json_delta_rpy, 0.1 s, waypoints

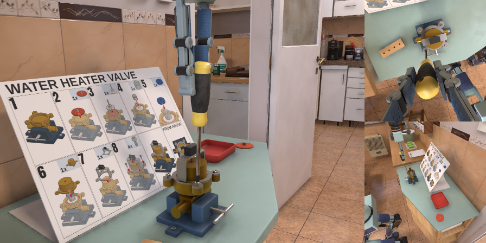R 444 265 1107, 0 0 -100, -14 -99 0, 33. Base. Camera 239 718 1157, 44 -87 -23, -90 -44 -3

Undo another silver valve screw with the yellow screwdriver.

{"arm": {"position": {"x": -1.3, "y": 1.3, "z": -2.0}, "rotation": {"roll": -0.1, "pitch": 0.2, "yaw": 53.6}, "grip": 0.17}, "base": {"forward": 0.4, "left": -0.3, "turn_left": 0.0}}
